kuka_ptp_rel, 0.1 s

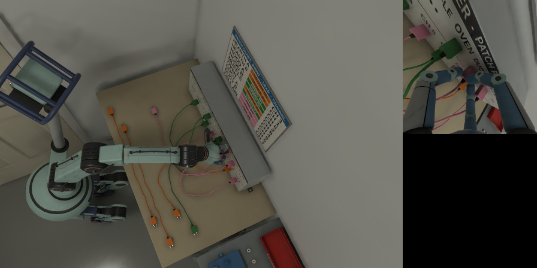R joints 0 15 62 22 48 28, 715 65 163, 66 27 -70, 66 -66 36, 17, tips 0 -24 145, 1 0 135, -21 14 146. Torso joints 5. Base. Camera 496 -347 1478, 9 35 -93, 100 -4 8

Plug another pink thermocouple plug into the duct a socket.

PTP_REL {A1 0.38, A2 -1.93, A3 1.39, A4 -0.64, A5 0.21, A6 1.03}
GRIP(24.4)
SET_thumb({thumb_x 0.0, thumb_y -0.1, thumb_z 1.0})
SET_index({index_x 10.8, index_y 6.0, index_z 6.5})
